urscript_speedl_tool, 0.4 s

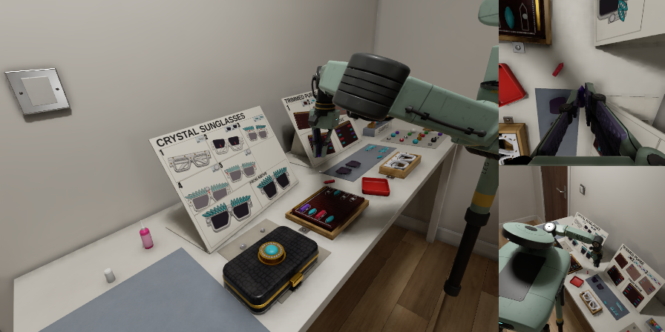R 221 307 804, -6 100 5, -72 -8 68, 10. Base. Camera 401, -4 39 92, 100 10 0

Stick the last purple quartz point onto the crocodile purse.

speedl(in_tool([0.177, -0.210, -0.012, 0.09, -0.01, 0.09]), a=5)
rq_move(239)
set_base([0.000, 0.000, 0.000])
